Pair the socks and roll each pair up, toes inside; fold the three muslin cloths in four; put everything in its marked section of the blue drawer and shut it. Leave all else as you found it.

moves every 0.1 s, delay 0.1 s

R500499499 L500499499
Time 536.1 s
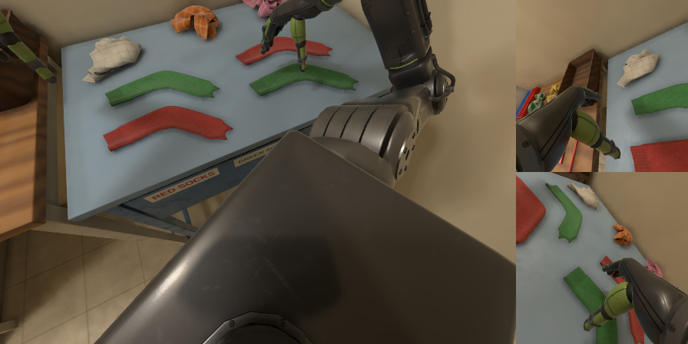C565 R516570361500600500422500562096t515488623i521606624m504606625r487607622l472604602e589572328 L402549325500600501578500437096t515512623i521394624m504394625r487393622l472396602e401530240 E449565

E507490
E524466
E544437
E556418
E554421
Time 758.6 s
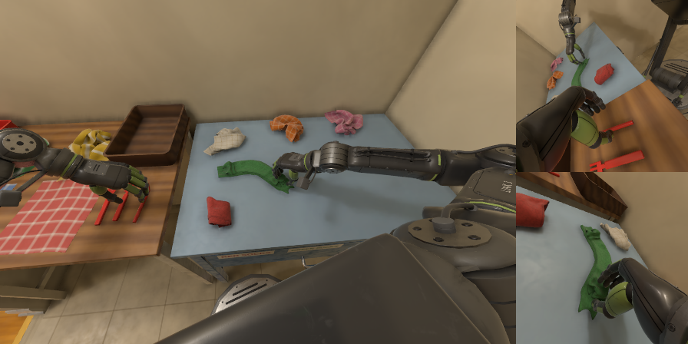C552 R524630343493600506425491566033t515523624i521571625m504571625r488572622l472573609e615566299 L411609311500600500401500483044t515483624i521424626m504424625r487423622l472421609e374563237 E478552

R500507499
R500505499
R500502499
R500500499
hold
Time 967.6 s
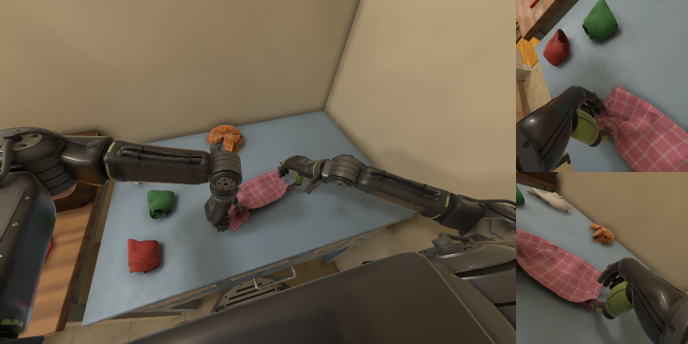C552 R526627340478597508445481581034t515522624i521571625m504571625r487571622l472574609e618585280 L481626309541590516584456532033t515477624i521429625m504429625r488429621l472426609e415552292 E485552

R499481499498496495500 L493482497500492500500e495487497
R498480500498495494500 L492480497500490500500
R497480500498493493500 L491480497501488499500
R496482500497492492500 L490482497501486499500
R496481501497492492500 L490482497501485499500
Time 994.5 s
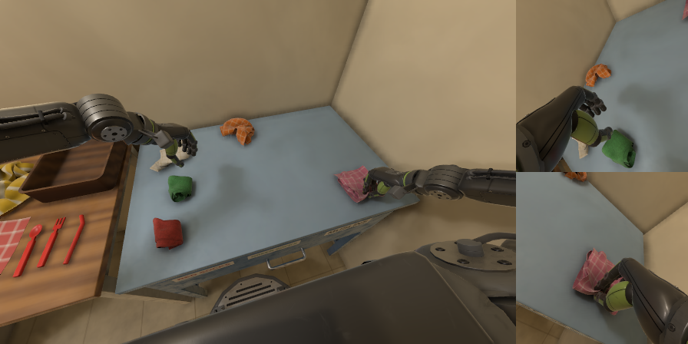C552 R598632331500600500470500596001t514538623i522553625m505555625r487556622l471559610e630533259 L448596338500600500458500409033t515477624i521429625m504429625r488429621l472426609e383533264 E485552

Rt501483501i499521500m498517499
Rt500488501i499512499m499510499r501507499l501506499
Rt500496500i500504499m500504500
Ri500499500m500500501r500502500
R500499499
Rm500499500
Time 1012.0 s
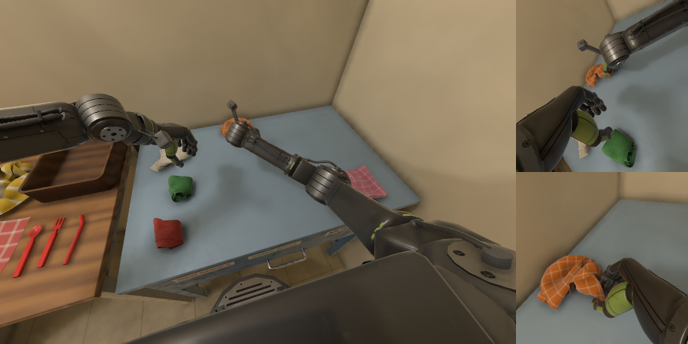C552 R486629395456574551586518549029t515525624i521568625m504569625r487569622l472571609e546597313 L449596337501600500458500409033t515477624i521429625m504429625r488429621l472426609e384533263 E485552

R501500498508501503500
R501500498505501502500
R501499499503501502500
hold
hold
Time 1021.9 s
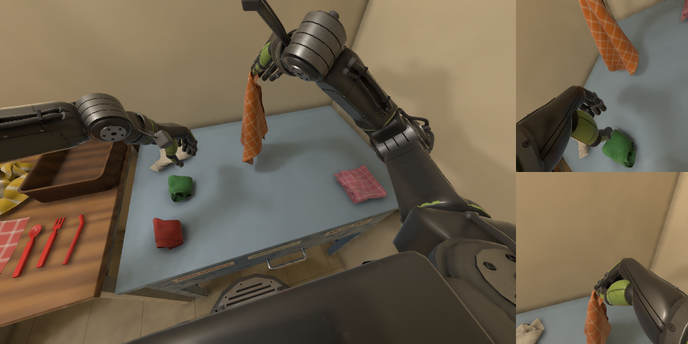C552 R500548367447573544532469590000t515546624i522552626m503547625r487547622l472549609e579567322 L449595337500600500458500409033t515477624i521429625m504429625r488429621l472426609e384533263 E485552

hold
hold
hold
hold
hold
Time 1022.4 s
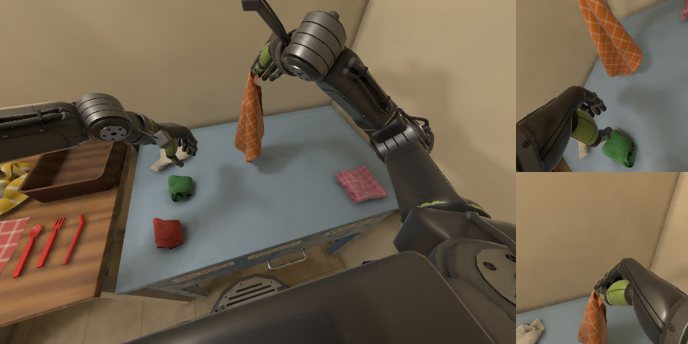C552 R500548367447573544532469590000t515546624i522552626m503547625r487547622l472549609e579567322 L449595337500600500458500409033t515477624i521429625m504429625r488429621l472426609e384533263 E485552

hold
hold
hold
hold
hold
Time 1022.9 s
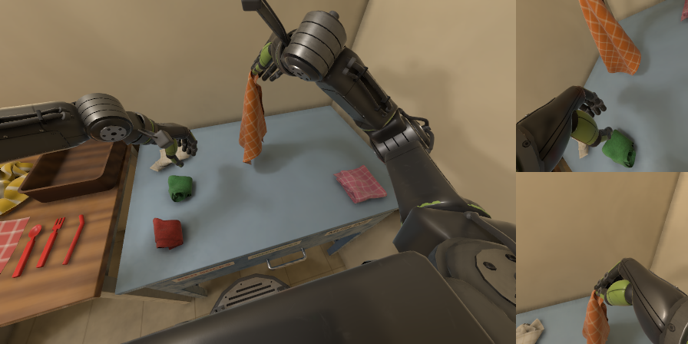C552 R500548367447573544532469590000t515546624i522552626m503547625r487547622l472549609e579567322 L449595337500600500458500409033t515477624i521429625m504429625r488429621l472426609e384533263 E485552

hold
hold
hold
hold
hold
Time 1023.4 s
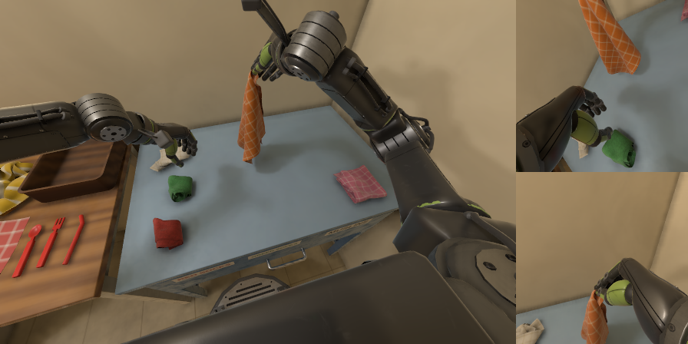C552 R500548367447573544532469590000t515546624i522552626m503547625r487547622l472549609e579567322 L449595337500600500458500409033t515477624i521429625m504429625r488429621l472426609e384533263 E485552

hold
hold
hold
hold
hold
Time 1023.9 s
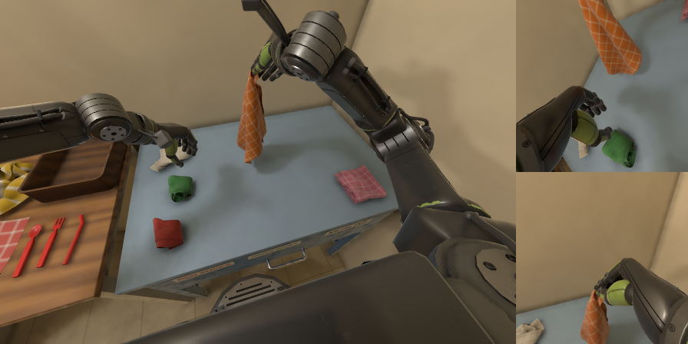C552 R500548367447573544532469590000t515546624i522552626m503547625r487547622l472549609e579567322 L449595337500600500458500409033t515477624i521429625m504429625r488429621l472426609e384533263 E485552

hold
hold
hold
hold
hold
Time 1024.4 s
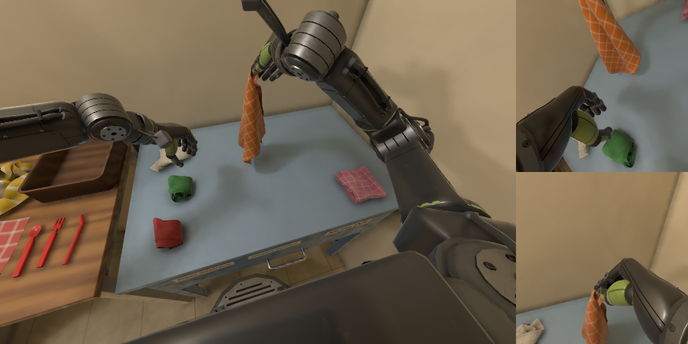C552 R500548367447573544532469590000t515546624i522552626m503547625r487547622l472549609e579567322 L449595337500600500458500409033t515477624i521429625m504429625r488429621l472426609e384533263 E485552

hold
hold
hold
hold
hold
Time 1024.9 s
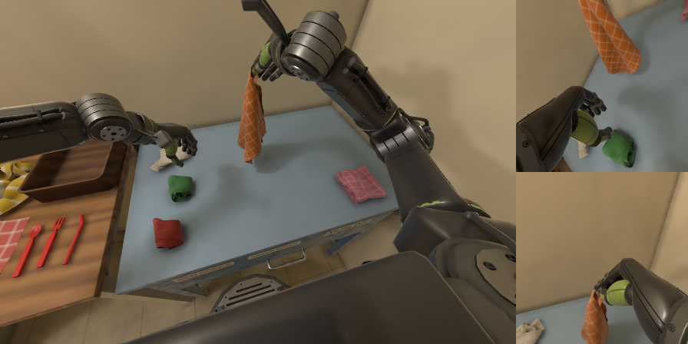C552 R500548367447573544532469590000t515546624i522552626m503547625r487547622l472549609e579567322 L449595337500600500458500409033t515477624i521429625m504429625r488429621l472426609e384533263 E485552

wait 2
R500498499500499500500
R501498499500498500500e504497499 L500498500500499499500
R501498498501496500500 L500498502500498497500
R501498498501495500500 L500498503500498495500
R501497498500493500500 L500498503499498494500
R500497499500492500500 L500498504499497492500
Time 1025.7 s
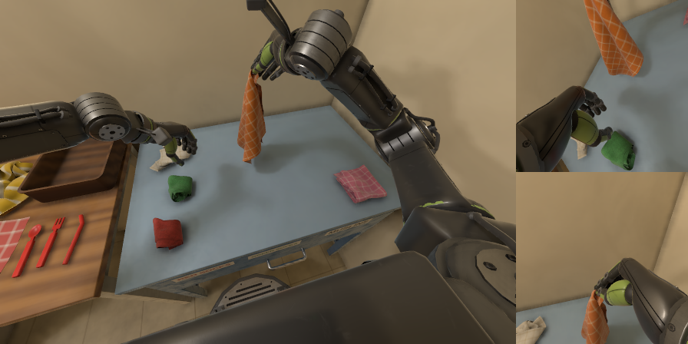C552 R501547366445573542528469591000t515546624i522552626m503547625r487547622l472549609e581567322 L449595338505600500460502408033t515477624i521429625m504429625r488429621l472426609e383534263 E485552

R501496499500490500500 L500497505500496491500
R501495498500488500500 L500497506500495490500
R501495498500487500500 L500496507499495488500
R500496498500487500500 L500496508499495488500
R500495498500486500500 L500497508500495487500
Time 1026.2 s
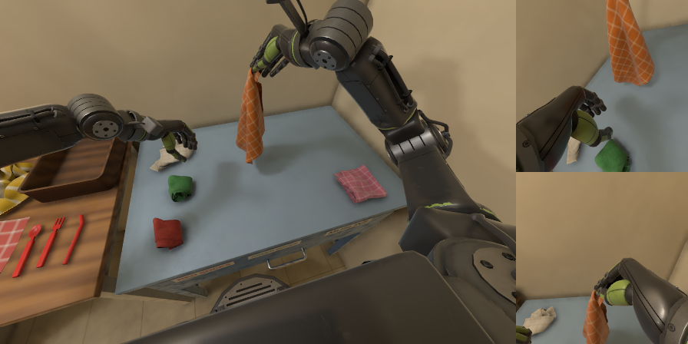C552 R500546366438573530509469595000t515546624i522552626m503547625r487547622l472549609e586568319 L449594342523597500468507405033t515477624i521429625m504429625r488429621l472426609e381538261 E485552

R501495498500486500500 L500497508500495487500
R501495498500486500500 L499497507499494487500
R500495498500486500500 L500497507499494488500e499507500
R500495498500486500500 L500497507499495488500e499508500
R500495498500486500500 L501497508499495487500e499510500
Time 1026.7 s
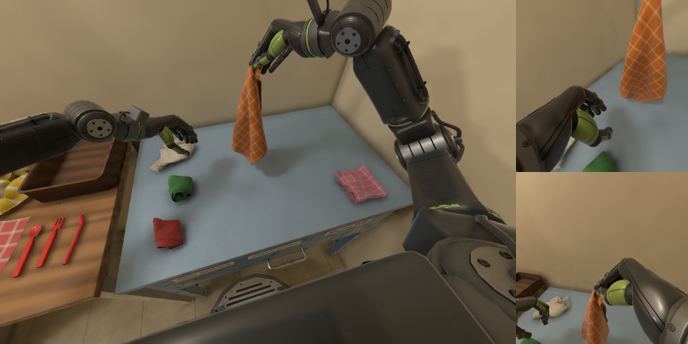C552 R500544365433573512484470594000t515547624i522552626m503547625r487547622l472549609e591568317 L450592347545589502480512403033t515477624i521429625m504429625r488429621l472426609e380543260 E485552

R500495499500486501500 L501498508500494487500
R500495498501486501500 L501498507500494487500
R499495498501487500500 L502498506499495487500
R499495498500486500500 L503498506499495488500
R499495498500486500500 L504498507499495488500
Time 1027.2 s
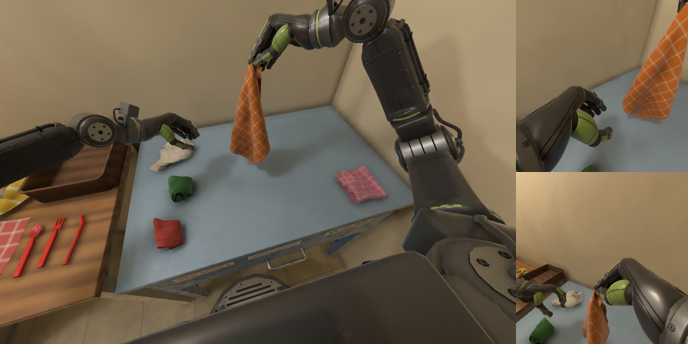C552 R500542364432573495461469587000t515547624i522552626m503547625r487547622l472549609e590568317 L451591351565576506493514401033t515477624i521429625m504429625r488429621l472426609e379550260 E485552

R499495498500486500500 L505498507499494487500
R498495497500486500500 L506498507500494487500
R498495497500487500500 L506499506500495487500
R498496497500487500500 L507499506499495487500
R498496498500486500500 L507499506499495488500
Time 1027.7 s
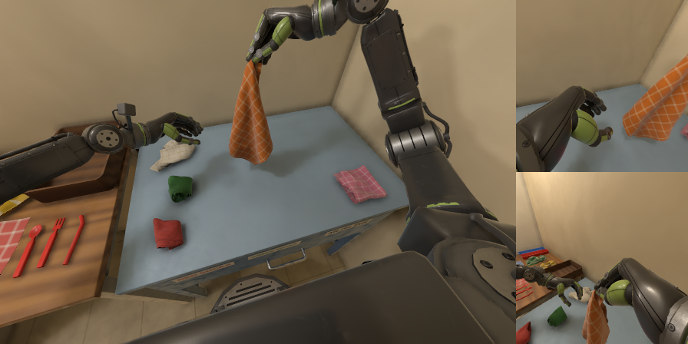C552 R499540362435573477440469574000t515547623i522552626m503547625r487547622l472549609e585567320 L454590356580558512506513401033t515477624i521429625m504429625r488429621l472426609e380557260 E485552

R498495498500486500500 L507499506499494488500
R498495498500486500500 L507499506499494487500
R498495497501486500500 L507499506500495487500
R498495497501486500500 L507499506500495487500
R498495497500487500500 L507498506499495488500
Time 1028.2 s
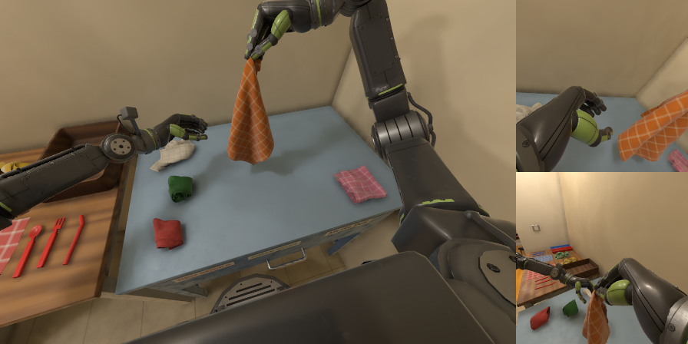C552 R498538361444573461422469555000t515547623i522552626m503547625r487547622l472549609e576564324 L458589360590538520518508402033t515477624i521429625m504429625r488429621l472426609e382565261 E485552

R498496498500488500500 L507499505499495489500
R498497498500490500500 L506499504500496491500
R498497498500491500500 L506499503500496492500
R499497497500493500500 L504498502500497493500
R499498498500495500500 L504498501499498495500
